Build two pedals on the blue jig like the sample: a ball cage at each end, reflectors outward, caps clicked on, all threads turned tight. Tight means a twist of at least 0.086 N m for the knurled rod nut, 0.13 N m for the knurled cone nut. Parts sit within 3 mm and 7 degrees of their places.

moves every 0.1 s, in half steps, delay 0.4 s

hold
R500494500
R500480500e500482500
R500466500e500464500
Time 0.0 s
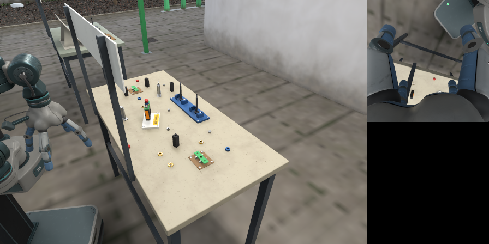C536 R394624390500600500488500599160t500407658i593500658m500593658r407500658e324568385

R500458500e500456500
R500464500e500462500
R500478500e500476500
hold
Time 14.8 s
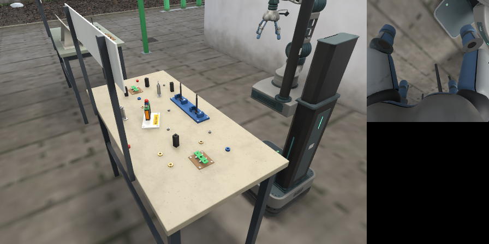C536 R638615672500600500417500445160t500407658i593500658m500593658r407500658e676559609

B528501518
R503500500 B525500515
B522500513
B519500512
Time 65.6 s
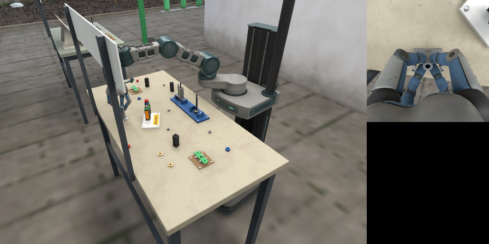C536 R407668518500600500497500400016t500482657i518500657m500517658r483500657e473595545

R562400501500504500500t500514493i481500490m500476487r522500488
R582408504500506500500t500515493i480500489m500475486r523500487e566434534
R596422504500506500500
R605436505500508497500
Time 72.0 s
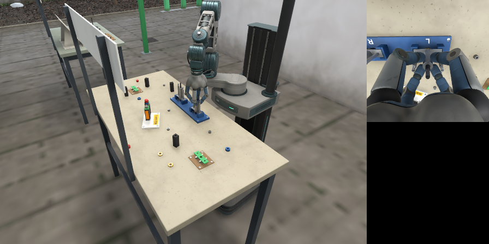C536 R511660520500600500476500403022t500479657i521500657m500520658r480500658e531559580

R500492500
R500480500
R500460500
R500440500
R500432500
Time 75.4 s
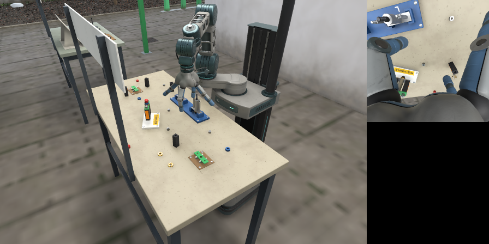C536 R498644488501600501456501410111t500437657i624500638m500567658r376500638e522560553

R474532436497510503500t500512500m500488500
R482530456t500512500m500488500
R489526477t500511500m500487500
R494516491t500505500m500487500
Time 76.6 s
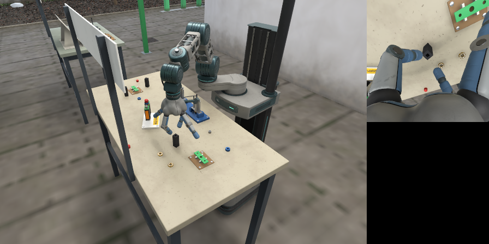C536 R485657456500600500436500423039t500472656i623500639m500530656r377500639e512573520

R501544501500504500500
R501534501
R500518500
hold
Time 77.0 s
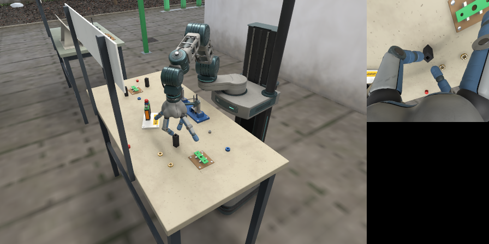C536 R485663456500600500434500425036t500472657i623500639m500527656r377500639e511574518

hold
Rt500501500m500499500
Rt500504500m500496500
hold
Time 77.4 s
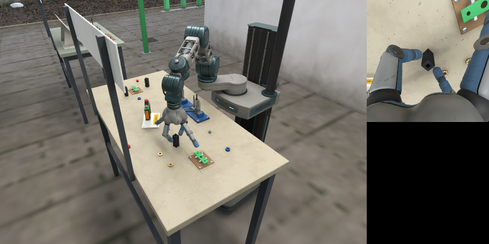C536 R485669456500600500433500426041t500470657i624500638m500530657r376500638e511575517

Rt500504500m500496500
Rt500504500m500496500
Rt500504500m500496500
Rt500504500m500496500
Rt500504500m500496500
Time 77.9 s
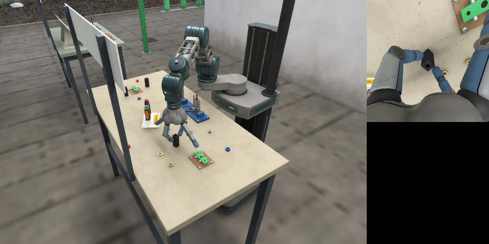C536 R485669456500600500433500426034t500474657i624500638m500527657r376500638e511575517

Rt500504500m500496500
Rt500505500m500496500
Rt500505500m500496500
Rt500501500m500499500
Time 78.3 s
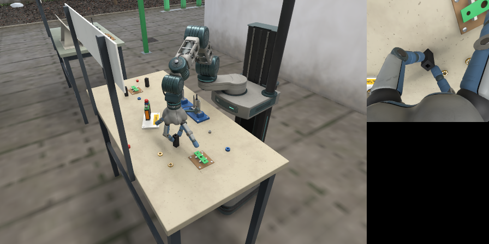C536 R485669456500600500433500426026t500478657i624500638m500523657r376500638e511575517

Rt500504497i498500502m500492496r501500501
Rt500508495i495500505m500485492r504500504
Rt500511494i493500506m500482490r507500506
Ri493500506r507500506
Ri493500505r507500506
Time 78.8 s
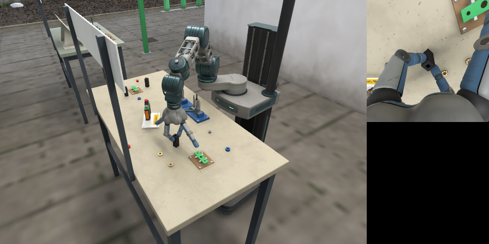C536 R485669456500600500433500426019t500482658i624500638m500520658r376500638e511575517

Ri493500505r507500505
Ri493500505r507500505
Ri493500505r506500504
R499490501i493500505r507500504
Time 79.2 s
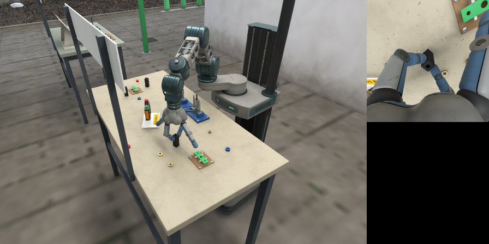C536 R485669456500600500433500426016t500483656i618500643m500518656r382500643e511575517

R500476503i493500504r506500504
R500456520i494500504r506500504
R501440547500502500500r506500503
R499434576500506500500i496500502r502500501
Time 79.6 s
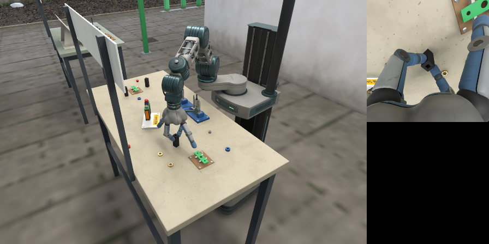C536 R485669456500600500433500426016t500483656i609500650m500518656r390500649e511575517

R500436598501508499500i499500500
R500442609501508499500i501500499r502500501
R501448616501510499500i499500500
R501454619501512499500i497500501
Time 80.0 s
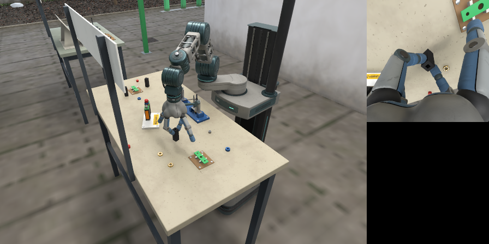C536 R485658463499600500432499426016t500483656i603500654m500518656r397500654e513569528

R499458620501512499500
R499462620501512499500i496500502r501500500
R498464622501512499500
R498466622501512499500r502500500
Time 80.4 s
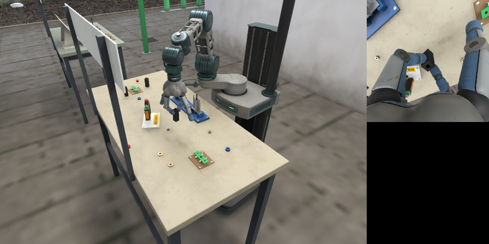C536 R485648483500600499428499431016t500483656i602500654m500518656r399500654e517563545

R499470623501512499500r503500501
R501474624503510500500
R499476623503510500500
R499480620501508499500e550504566
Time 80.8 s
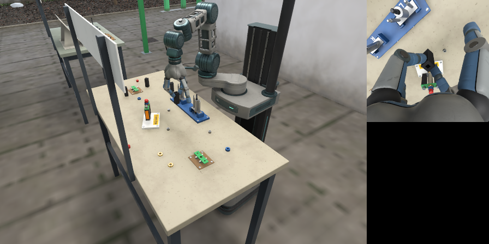C536 R485639509500600499422499437016t500483656i598500656m500518656r400500655e525559568

R499484617501508499500
R501492605
R499502582
R499510557503502500500
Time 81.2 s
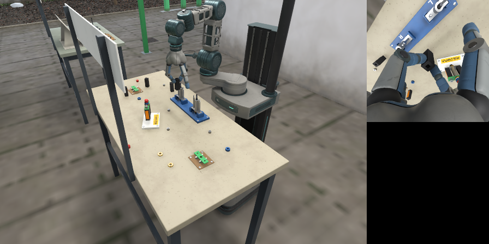C536 R485633538500600499417499445016t500483656i597500656m500518656r403500656e540559589

R499514534
R500512514
R499506504
hold
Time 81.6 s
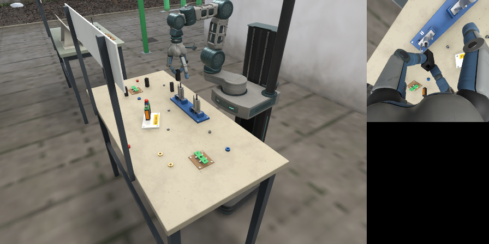C536 R486631557500600499415500447016t500483656i597500656m500518656r403500656e547560595

R500500500
hold
R500508500
R500522500
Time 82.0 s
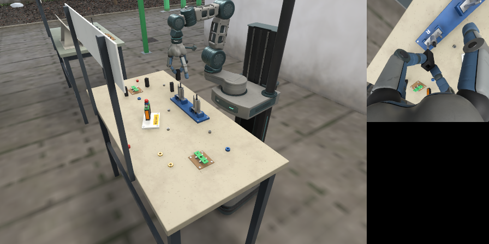C536 R485634562500600500415500447016t500483656i597500656m500518656r403500656e549560595

R500528500
R500526500
R500522500
R500520500
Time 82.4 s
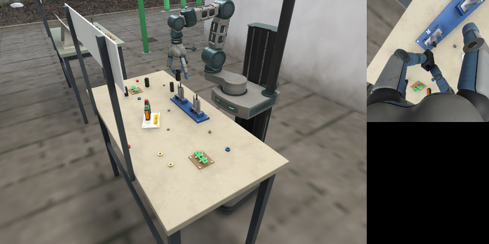C536 R485635562500600500415500447016t500483656i597500656m500518656r403500656e549560595

R500522500
R503522500
R501532499
R500550500
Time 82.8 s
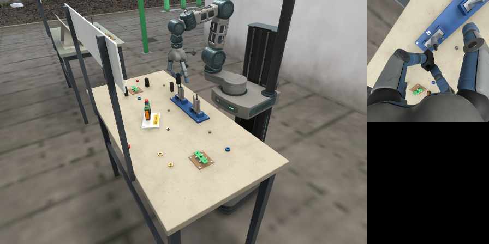C536 R485641562500600500415500447016t500483656i597500656m500518656r403500656e548560595

R500560500
R500558500
R501546501
R501530501
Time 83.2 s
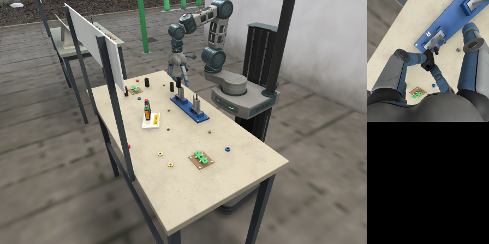C536 R486647562500600500415500447016t500483656i597500656m500518656r403500656e547560594

R500516500
hold
hold
Rt500507497m500489495
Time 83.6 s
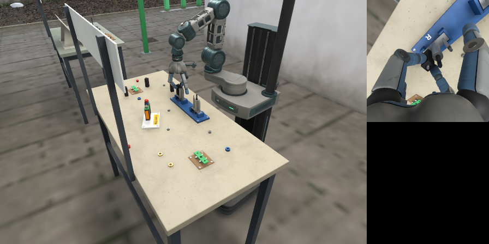C536 R486659562500600500415500447016t500483656i597500656m500518656r403500656e542559592

R500500500500498500500t500502499m500497499
Rt500499500m500501500
R500502500500500500500t500497500m500503500
Rt500494500i502500499m500505500r498500499
Rt500493500i514500492m500507500r487500493
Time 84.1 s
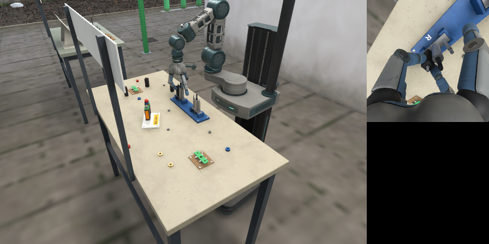C536 R485660562500600500415500447016t500483656i597500656m500518656r403500656e541559591

Rt500494501i520500488r482500490
Ri521500486m500503501
R500496500t500495501i514500490m500505501r486500490
R500484500i509500492r489500491
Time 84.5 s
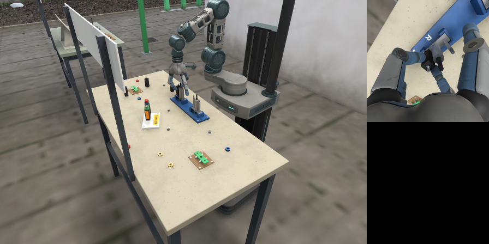C536 R486660562500600500415500447025t500478657i598500656m500522657r402500655e541559591

R500470500i505500495
R500460500i504500497r495500495
R500458503500498500500
R494468517500488500500r498500499
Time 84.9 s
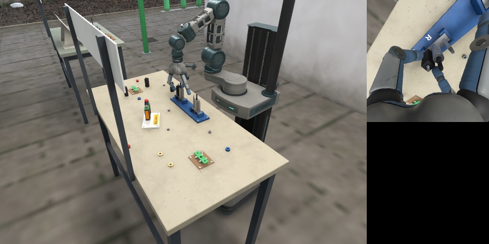C536 R486659562500600500415500447036t500472658i619500642m500528658r383500644e541559591

R487482529500476500500
R482494542500458497500
R479500551501440499500
R478504555500428500500
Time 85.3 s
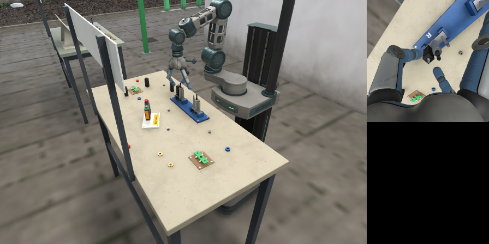C536 R485651563499600500416499445041t500470658i624500638m500530658r377500638e545559593

R478506555500422500500
R478508552501420501500
R479510551501420501500
R479512551501428501500
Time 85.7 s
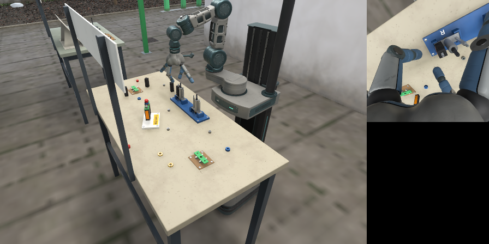C536 R482650572500600500441500419041t500470658i624500638m500530658r376500638e545559594

R481516549500436500500
R482516542500450500500
R487516535501464501500
R491516525501482501500
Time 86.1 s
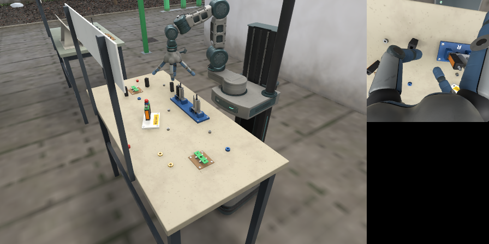C536 R477652584500600500496500400041t500470658i624500638m500530658r376500638e543559595

R494516517
R496510507
hold
hold
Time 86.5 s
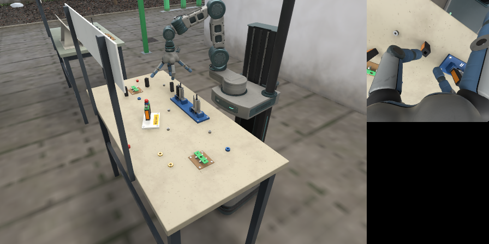C536 R474655593500600500529500404041t500470658i624500638m500530658r376500638e539559596

R501512499
R500528500
R500542500
R499548499
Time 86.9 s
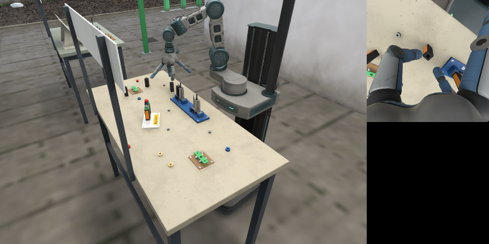C536 R473657594500600500529500404041t500470658i624500638m500530658r376500638e537560597

R501540499
R500526500
R500512500
hold
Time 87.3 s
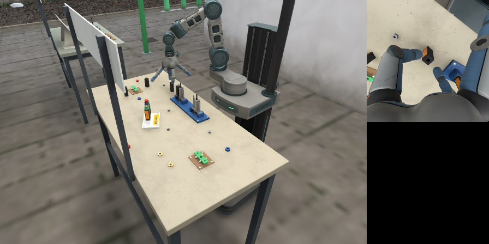C536 R473664594501600500529500404041t500470658i624500638m500530658r376500638e535560596

hold
hold
Rt500506500m500494500
hold
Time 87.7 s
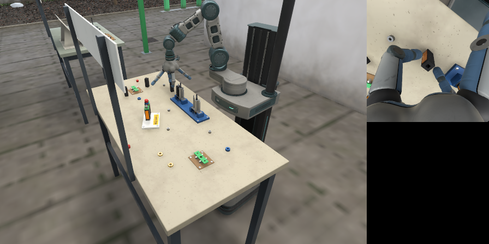C536 R473669594500600500529500404041t500470658i624500638m500530658r376500638e531561596

Rt500506500m500494500
Rt500506500m500494500
Rt500506500m500494500
Rt500506500m500494500
Rt500506500m500494500
Rt500502499m500498499
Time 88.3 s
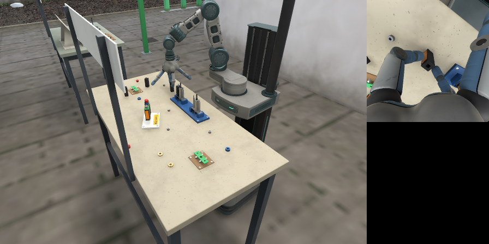C536 R473669594500600500529500404029t500476658i624500638m500524658r376500638e531561596

Rt500505497i499500501m500492496r501500501
Rt500509495i496500504m500485492r504500504
Rt500512493i493500506m500480489r507500506
Ri493500506m500481490r507500506
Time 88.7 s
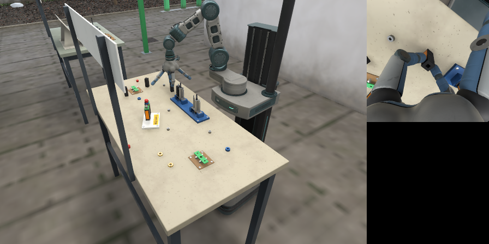C536 R473669594500600500529500404019t500482658i624500638m500520658r376500638e531561596

Ri493500506r507500506
Rt500511495i493500505r507500505
Ri493500505r507500505
Ri494500505r507500505
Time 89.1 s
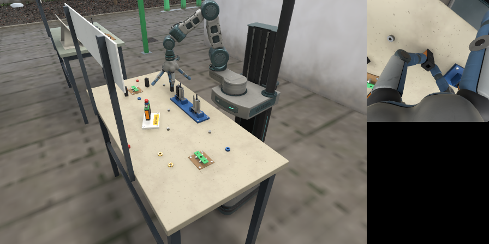C536 R473669594500600500529500404016t500483657i621500641m500518657r379500641e531561596

Ri493500505r507500505
R500494500500498500500
R503484500500494500500i499500501r502500501
R510478502500480500500i502500499r498500499
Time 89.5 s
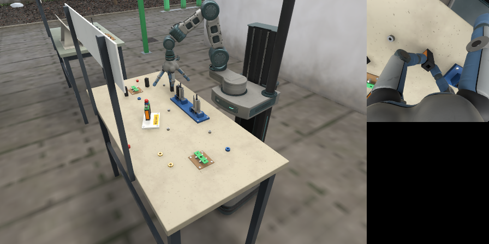C536 R473669594500600500529500404016t500483657i612500648m500518657r387500648e531561596

R518478502500458500500
R525486503500446500500m500481490r501500500
R525492503500444500500r500500499
R523500503500454500500
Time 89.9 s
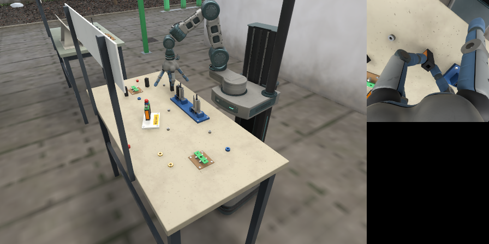C536 R473667594500600500531500405016t500483657i607500652m500518657r394500652e532561596

R517506503500470500500r504500502
R511506500499484499500r508500504
R506504500
R501500501500500500500r507500504
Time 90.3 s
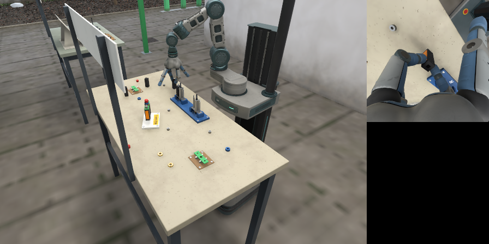C536 R478664595500600500562500422016t500483657i609500651m500518657r393500651e538560597

hold
hold
R499508499
R499516499
